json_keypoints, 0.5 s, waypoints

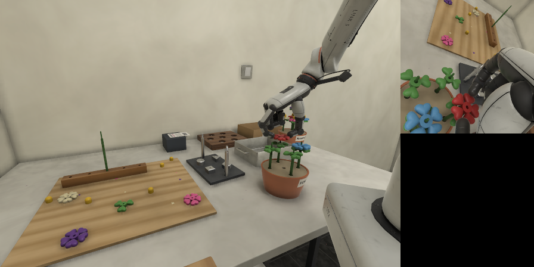R 271 -377 169, -1 0 -100, 91 42 0, 27, tips 24 33 155, 24 99 156, 9 64 89, -14 60 80, -31 60 72. Base. Camera 290 298 365, 37 -89 -27, -92 -38 -1
{"arm": {"points": [271.8, -376.8, 289.2, 249.7, -386.7, 169.3, 292.7, -366.9, 169.1], "thumb": [23.8, 33.0, 155.0], "index": [23.7, 98.9, 156.4], "middle": [9.1, 64.4, 88.9], "ring": [-14.1, 60.1, 79.5], "little": [-31.2, 59.9, 72.5]}, "base": [0.0, 0.0, 0.000]}

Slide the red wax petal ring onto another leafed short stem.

{"arm": {"points": [272.9, -375.7, 285.2, 258.1, -382.2, 165.3, 286.5, -369.1, 165.1], "thumb": [22.8, 39.0, 153.0], "index": [24.4, 94.6, 154.4], "middle": [9.1, 63.5, 89.5], "ring": [-14.2, 60.7, 78.8], "little": [-30.2, 58.9, 72.9]}, "base": [-0.2, 0.1, 0.000]}
